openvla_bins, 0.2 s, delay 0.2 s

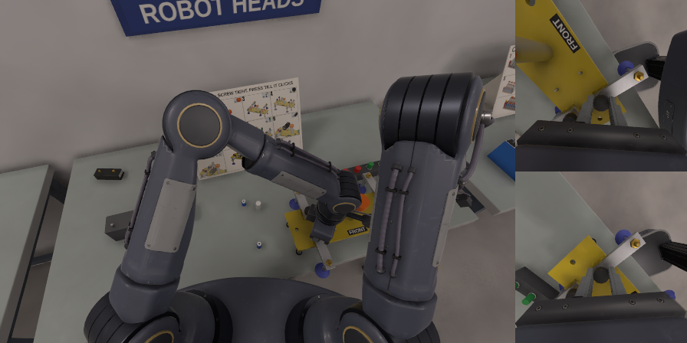R 412 122 698, 0 59 81, -37 75 -55, 27. L 169 172 661, -1 59 81, -41 74 -54, 26. Base. Head 1 54. Camera 1596, 0 -59 -81

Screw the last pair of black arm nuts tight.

128 128 129 128 161 170 1 129 128 128 127 169 184 1 128 128 128 128 128
